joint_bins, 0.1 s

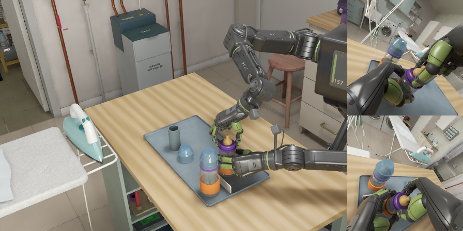R joints 111 24 -112 86 75 -94 114, 575 -188 948, 1 -1 -100, 56 -83 2, 43, tips 13 15 124, 23 72 125, 5 74 126, -9 40 58, -21 41 53. L joints 62 8 -70 67 -94 20 -132, 577 -184 896, -19 -92 -34, -98 20 0, 48, tips 15 -12 124, 23 -75 125, 7 -76 125, -10 -43 56, -22 -42 51. Torso joints 336. Base. Camera 1434 517 1774, -56 -63 -54, -71 70 -8

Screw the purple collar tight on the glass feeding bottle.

126 116 124 106 143 115 149 76 128 128 128 128 128 128 128 128 128 127 129 128 128 129 127 128 128 128 128 128 128 128 90 128 128 128 128 128 128 128 128 128 128 128 128 128 128 128 128 128 128 128
